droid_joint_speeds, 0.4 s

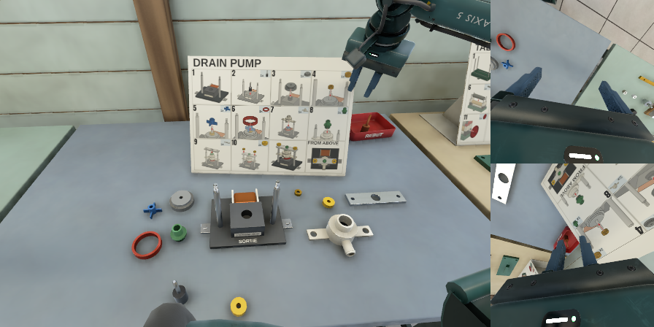R joints 115 61 -104 87 -96 86 -105, 547 -422 1026, 31 -19 -93, 76 64 12, 28. L joints 105 71 -86 108 101 -106 39, 401 348 1014, 0 0 -100, 0 100 0, 110. Torso joints 329. Base. Head -16 42. Camera 110 -23 1264, 72 -20 -67, -27 -96 0

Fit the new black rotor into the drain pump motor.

[0.02, -0.08, 0.13, 0.59, 0.20, 0.25, 1.06, 0.75, 0.00, 0.00, 0.00, 0.00, 0.00, 0.00, 0.00, 0.00, 0.001, 0.000, 0.000, 0.000, 0.00, 0.00]
